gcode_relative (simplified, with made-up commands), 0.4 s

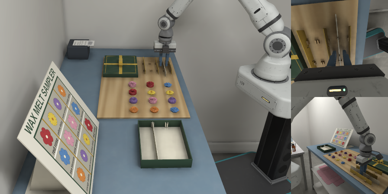R 399 -399 33, -1 0 -100, -95 33 1, 20. Base. Camera 1107 925 721, -36 -78 -51, -92 40 4

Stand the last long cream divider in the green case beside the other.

G91 G1 X0.2 Y0.0 Z-3.8
